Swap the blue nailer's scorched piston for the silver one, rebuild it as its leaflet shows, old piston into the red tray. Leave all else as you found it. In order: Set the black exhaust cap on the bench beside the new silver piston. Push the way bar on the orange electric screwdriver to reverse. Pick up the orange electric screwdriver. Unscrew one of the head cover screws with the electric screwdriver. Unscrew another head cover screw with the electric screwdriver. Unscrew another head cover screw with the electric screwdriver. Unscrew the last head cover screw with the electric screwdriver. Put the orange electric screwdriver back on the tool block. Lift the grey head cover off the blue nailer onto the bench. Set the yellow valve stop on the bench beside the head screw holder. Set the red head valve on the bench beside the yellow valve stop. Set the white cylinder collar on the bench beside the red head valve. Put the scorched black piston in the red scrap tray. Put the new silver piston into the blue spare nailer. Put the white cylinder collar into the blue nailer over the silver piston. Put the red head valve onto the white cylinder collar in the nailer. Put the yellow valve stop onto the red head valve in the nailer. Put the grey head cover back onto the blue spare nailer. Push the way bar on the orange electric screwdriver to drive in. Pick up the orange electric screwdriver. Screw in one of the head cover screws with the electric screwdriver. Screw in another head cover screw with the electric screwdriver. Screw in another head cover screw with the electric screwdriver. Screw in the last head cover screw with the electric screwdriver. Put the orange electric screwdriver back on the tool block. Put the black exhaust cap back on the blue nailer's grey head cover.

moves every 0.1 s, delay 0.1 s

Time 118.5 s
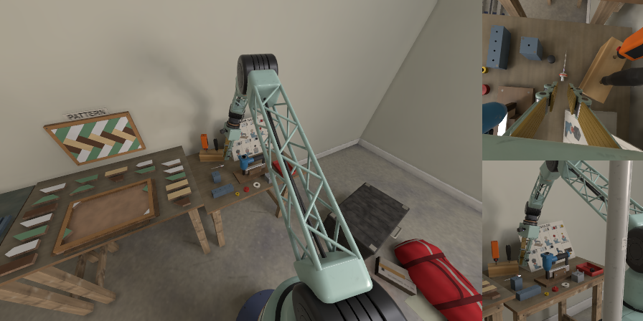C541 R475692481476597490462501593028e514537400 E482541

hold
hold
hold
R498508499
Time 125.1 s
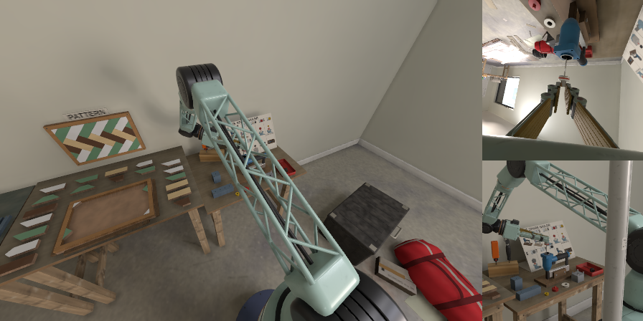C541 R504653452594532492509500600012e468545385 E482541

R500522500
R500515500
R500509500
R499508500
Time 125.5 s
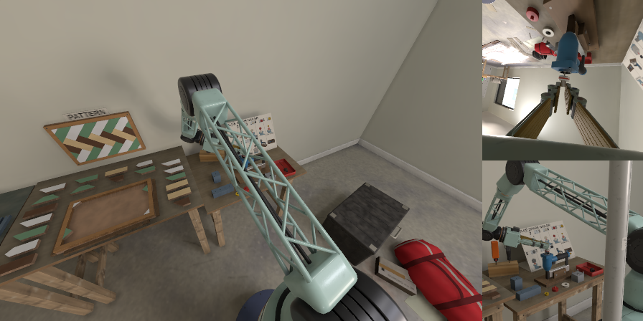C541 R504660452594532492509500600012e467550387 E482541

R499508500
R500507500
R500504500
hold
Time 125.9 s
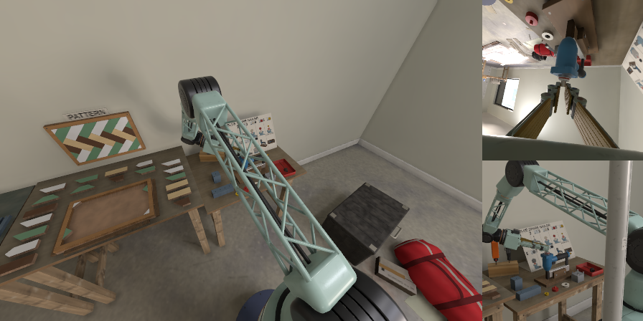C541 R504663452594533492509500600012e467552387 E482541

R500500500
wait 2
R500502500
R500504500
R500505500
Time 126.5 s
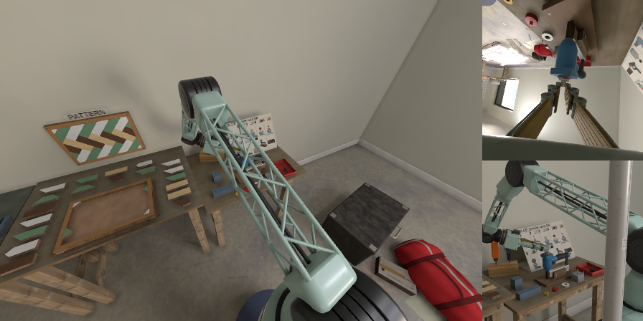C541 R504664452594533492509500600012e467552388 E482541

R500505500
hold
hold
R500501500500500500516
